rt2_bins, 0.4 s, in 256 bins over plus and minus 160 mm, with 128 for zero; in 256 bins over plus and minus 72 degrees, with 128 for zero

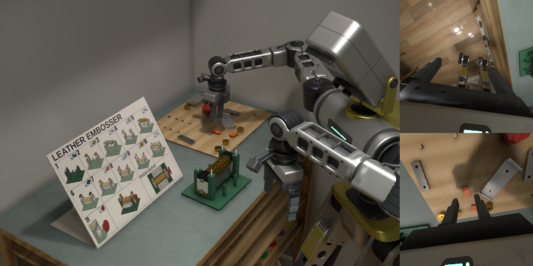R 250 -579 77, 0 0 -100, -79 -62 0, 37. L 369 165 263, 0 0 -100, 0 -100 0, 110. Base. Camera 862 1045 1045, -27 -81 -51, -95 32 -1

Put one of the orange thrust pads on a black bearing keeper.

0 128 129 126 128 128 128 170 128 128 128 128 128 128 0 128 128 128
